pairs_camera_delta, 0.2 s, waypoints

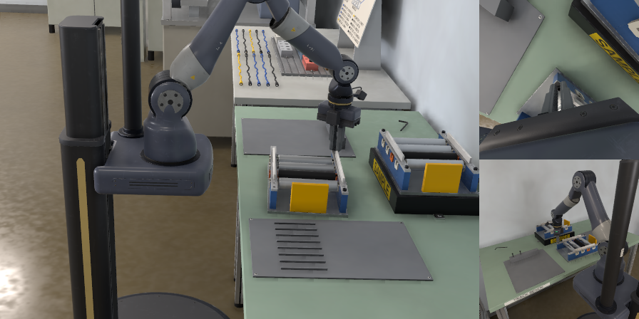R 272 -38 1822, -3 91 40, 82 25 -51, 9. Base. Camera 756, 4 -92 -40

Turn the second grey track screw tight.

position x=-2 y=+0 z=-1 rotation rx=-1.1 ry=+26.8 rz=+12.3 grip=-9 | base forward=+0 left=+0 turn_left=+0.0
